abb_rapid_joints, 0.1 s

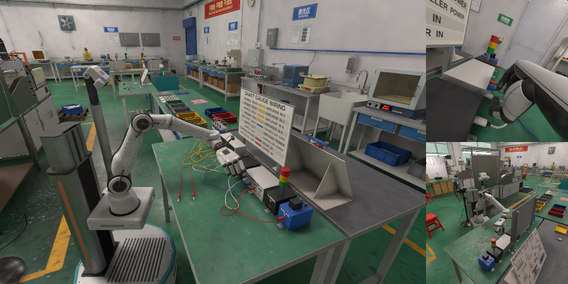R joints -21 20 97 -92 79 105, 726 22 878, 40 -26 -88, 29 -87 39, 10, tips 24 45 154, 25 89 157, 9 62 104, -14 57 90, -31 56 83. Torso joints 295. Base. Camera 557 -963 1554, 1 91 -42, 100 -1 0
MoveAbsJ [-21.2,20.2,96.9,-91.8,79.5,105.0], vmax, fine, tool0;
g_MoveTo 9.8;
Set_thumb [24.2,44.6,154.4];
Set_index [25.1,89.1,156.8];
Set_middle [8.8,62.2,103.8];
Set_ring [-14.0,57.5,90.3];
Set_little [-30.6,55.6,83.2];
Set_torso [295.2];
Set_base [0.0,0.0,0.0];

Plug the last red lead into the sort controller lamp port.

MoveAbsJ [-21.9,21.0,91.8,-90.0,94.0,99.6], vmax, fine, tool0;
g_MoveTo 9.5;
Set_thumb [23.8,44.1,154.4];
Set_middle [8.3,62.4,104.4];
Set_ring [-14.0,57.5,93.2];
Set_little [-30.0,55.8,84.2];
Set_base [0.1,0.1,0.0];
